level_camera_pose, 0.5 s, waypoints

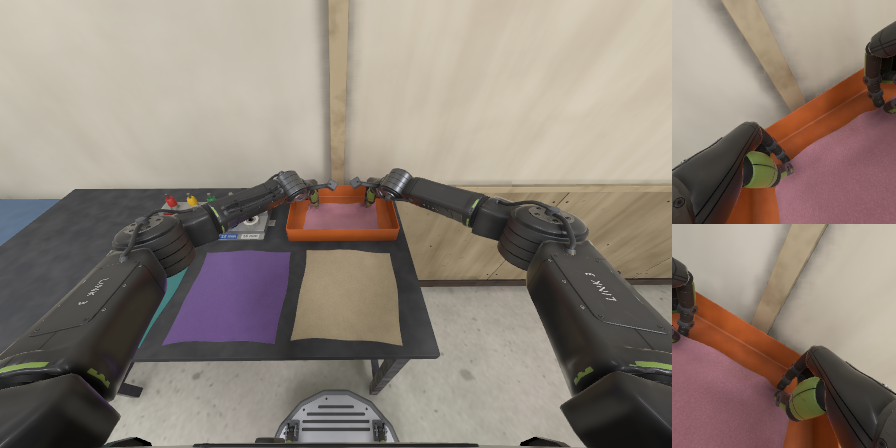R 109 512 594, -15 98 14, -1 -15 99, 0, tips 15 39 123, 17 54 124, 7 45 63, -10 43 56, -22 42 51. L -68 515 588, 15 98 14, -1 14 -99, 0, tips 15 -45 124, 16 -59 126, 7 -45 63, -10 -43 56, -22 -42 51. Base. Head 0 46. Camera 1394, 0 72 69, 100 0 0
R527628399485598514499485599000t500500500i500500500m500500500r500500500l500500500 L483629397515598514499514401000t500500500i500500500m500500500r500500500l500500500 B500500500 E500500

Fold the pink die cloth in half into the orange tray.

R527629400485598515499485599000t501505498i500496498 L483630398t501490496i502512496r499500500l500500501
